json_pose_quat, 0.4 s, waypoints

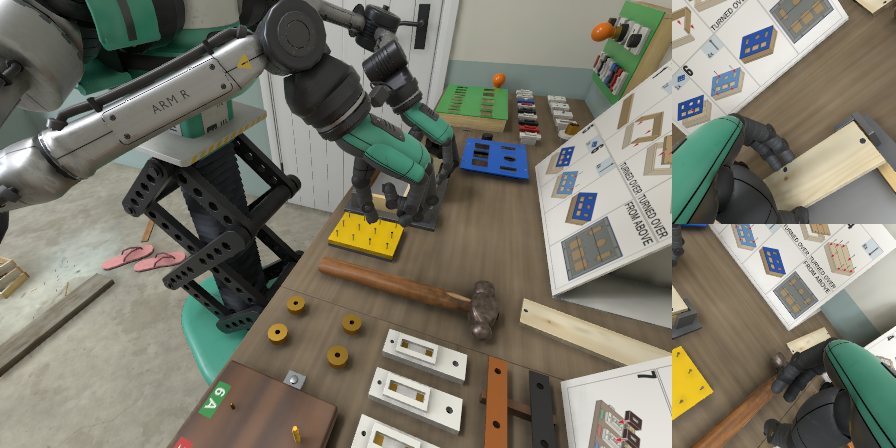R 466 -193 943, 0 0 -100, 92 39 0, 24, tips 15 27 125, 24 67 126, 6 66 125, -10 40 66, -21 39 60. L 475 79 858, 0 1 -100, -100 0 0, 43, tips 15 -16 124, 24 -74 126, 7 -74 125, -10 -41 60, -22 -40 54. Base. Camera 536 -516 1185, -32 72 -62, 92 39 -2
{"right": {"position": [0.466, -0.193, 0.943], "rotation": [0.001, -0.551, -0.834, -0.001], "gripper": 0.024, "thumb": [0.015, 0.027, 0.125], "index": [0.024, 0.067, 0.126], "middle": [0.006, 0.066, 0.125], "ring": [-0.010, 0.040, 0.066], "little": [-0.021, 0.039, 0.060]}, "left": {"position": [0.475, 0.079, 0.858], "rotation": [0.004, -0.709, 0.706, 0.003], "gripper": 0.043, "thumb": [0.015, -0.016, 0.124], "index": [0.024, -0.074, 0.126], "middle": [0.007, -0.074, 0.125], "ring": [-0.010, -0.041, 0.060], "little": [-0.022, -0.040, 0.054]}, "base": [0.000, 0.000, 0.000]}

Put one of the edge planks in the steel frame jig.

{"right": {"thumb": [0.015, 0.028, 0.125], "index": [0.024, 0.066, 0.126], "little": [-0.021, 0.039, 0.059]}, "left": {"position": [0.477, 0.077, 0.855], "rotation": [-0.005, -0.709, 0.705, -0.005], "gripper": 0.029, "thumb": [0.016, -0.023, 0.124], "index": [0.024, -0.072, 0.125], "middle": [0.007, -0.071, 0.124], "ring": [-0.010, -0.041, 0.059], "little": [-0.021, -0.040, 0.054]}}
